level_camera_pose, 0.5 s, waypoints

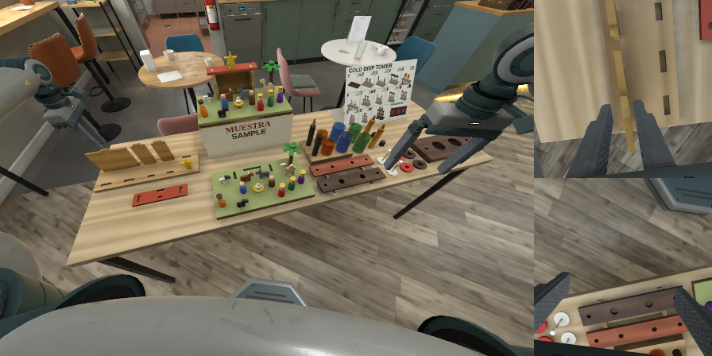R 396 358 310, 0 100 0, -99 0 11, 128. L -658 475 528, 0 100 1, 26 0 -96, 27. Base. Camera 639, 0 80 60, 100 0 0
R599590327500600500401500511128 L336619382500600501526500404027 B500500500

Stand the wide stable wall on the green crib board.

L335636381501600500526500403027
